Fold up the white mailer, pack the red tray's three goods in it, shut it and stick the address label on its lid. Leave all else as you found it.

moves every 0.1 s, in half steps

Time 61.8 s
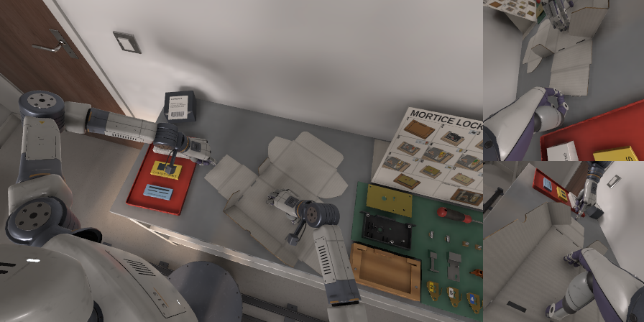C564 R526734311500600502426498567096t516493623i521606624m504607625r487607622l472604602e553678216 L450733362485598513401485500000t532422595i525395623m505460564r490462559l478463554e361642354

L494532505473502473500i505493497
L500528504475502475500i506492497e487520489
L502522504475500477500i506492496e484530486
L504514502480502482500i507491496e486534485
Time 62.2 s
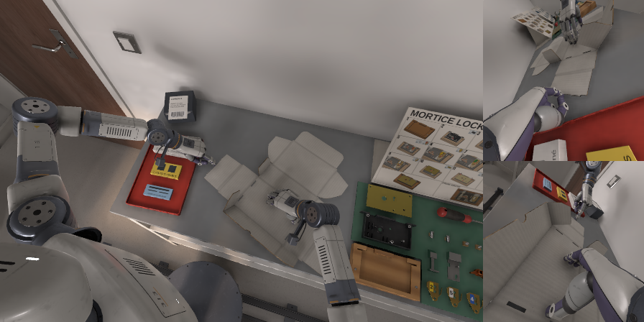C564 R526734311500600503426498567096t516492623i521606624m504606625r487607622l472604602e552678216 L449737362507600495400507500000t532422595i526394623m505460564r490462559l478463554e356645350

Rt500500499 L508506499484502484500i507490496
L509498495486502485500i508490496
Rt499500500 L513496492486502485500
L517498490484504482500i509489495
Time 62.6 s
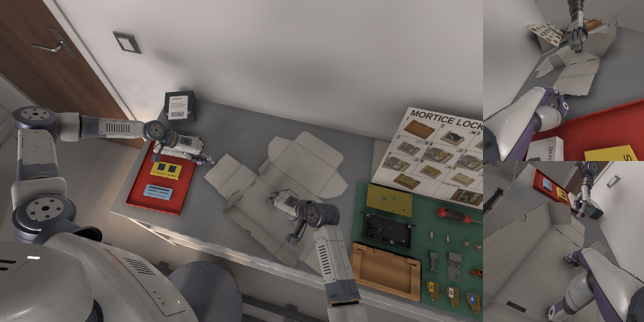C564 R526734311500600503426498567096t516492622i521606624m504606625r487607622l472604602e553678215 L449737362518597485402518498000t532422595i527395623m505460564r490462559l478463554e353650348

L518498486482504480500i509488495
L522498483482504480500i509486494
L524496483482504480500i509485493
L519490490484502482500i504494496e498534486
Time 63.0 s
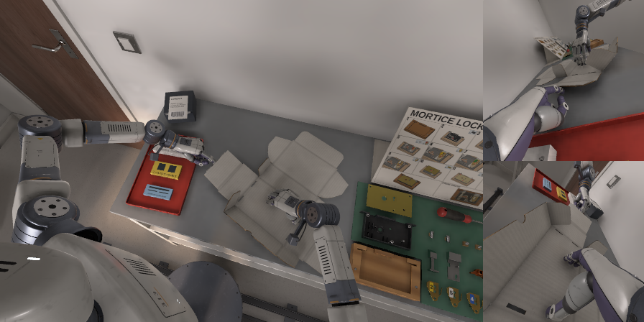C564 R526734311500600503426498567096t515492623i521606624m504607625r487607622l472604602e553678216 L453736359532591472405532496000t532422595i535383618m505460564r490462559l478463554e353657346

L517484492486500483500i501497499e494532483
L521468488491500489500i499500500e492516487
L528448481495500494500i501501501e489498493
L539430471500500502500i501498499e490480503
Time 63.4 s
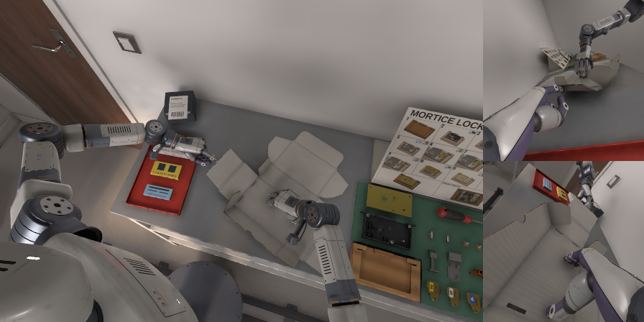C564 R526734311500600503426498567096t515492623i521606624m504607625r487607622l472604602e552678216 L457728355539585466408540494000t532422595i535383618m505460564r490462559l478463554e352660343

L550418462507500509500i499500500
L563422452509500511500i498503501
L572438445509500511500i497504502
L576458441507500509500i497502501
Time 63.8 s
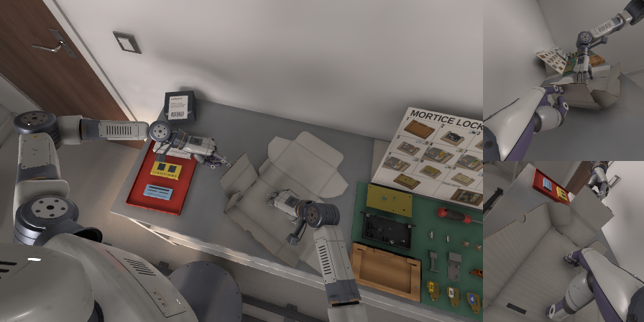C564 R526734311500600503426498567096t515492623i521606624m504607625r487607622l472604602e553679216 L470712344533590472406533496000t532422595i532386619m505460564r490462559l478463554e355653348

L577474439507500509500i497502501
L576494441505500507500i497503501
L568516448i497503501
Rt501500500 L532520478
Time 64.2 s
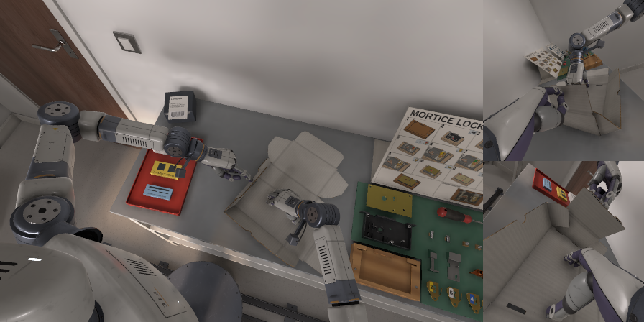C564 R526734311500600503426498567096t515492623i521606624m504607625r487607622l472604602e553678216 L485710331528593475404529498000t532422595i528390621m505460564r490462559l478463554e369654354

L473500527502500504500
L429486567505500506500i500501501
Rm499504501 L414486578505500506500i501501501
L414488578507500509500i501500500
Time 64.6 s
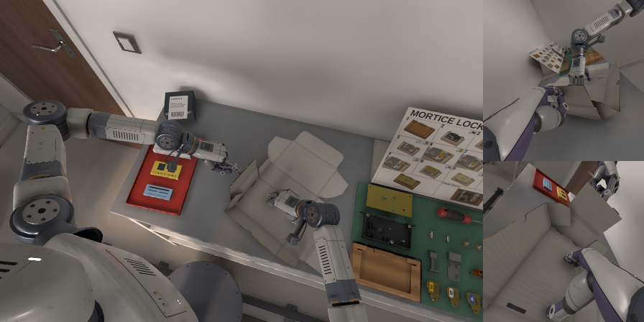C564 R526734311500600503426498567096t516492623i521606624m504607625r487607622l472604602e553678216 L474708341526594478403526498000t532422595i527391622m505460564r490462559l478463554e359648352

L420488576512500515500i501499500
L441476563514502517500i501499499
L478458539514510517500e496470502
L506450515518520520500e524480517
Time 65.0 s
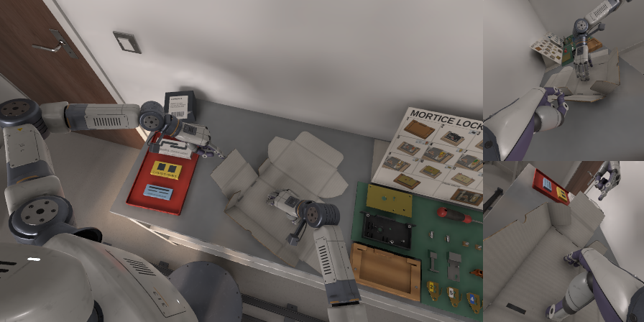C564 R526734311500600503426498567096t516492623i521606624m504607625r487607622l472604602e553678216 L460702353515598487401516503000t532422595i528391621m505460564r490462559l478463554e352641348

L515460494523530524500
L513476488523528522500
L507490495511516511500
L502498502502504504500
